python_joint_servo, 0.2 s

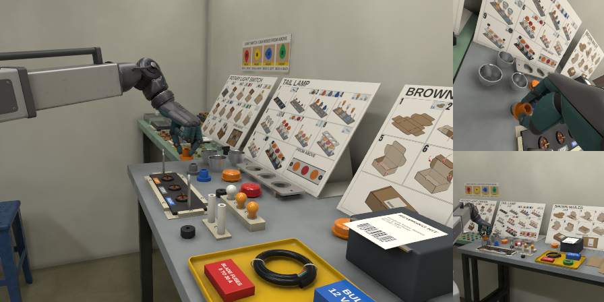R joints -46 97 186 -33 -79 64, 619 463 67, 1 0 -100, 96 -28 0, 16, tips 15 30 122, 24 60 122, 6 62 123, -8 29 65, -16 31 56. Torso joints 510. Base. Camera 638 -459 282, 10 97 -23, 100 -9 3
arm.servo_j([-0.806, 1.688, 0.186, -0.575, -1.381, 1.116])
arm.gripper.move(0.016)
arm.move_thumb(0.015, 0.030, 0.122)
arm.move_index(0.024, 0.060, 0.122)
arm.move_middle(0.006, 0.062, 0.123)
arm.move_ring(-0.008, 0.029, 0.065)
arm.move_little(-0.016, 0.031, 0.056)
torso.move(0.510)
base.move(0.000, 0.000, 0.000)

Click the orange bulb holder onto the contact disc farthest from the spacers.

arm.servo_j([-0.753, 1.701, 0.143, -0.505, -1.284, 0.924])
arm.gripper.move(0.001)
arm.move_thumb(0.016, 0.044, 0.118)
arm.move_index(0.023, 0.053, 0.120)
arm.move_middle(0.006, 0.055, 0.120)
arm.move_ring(-0.008, 0.029, 0.063)
arm.move_little(-0.016, 0.031, 0.057)
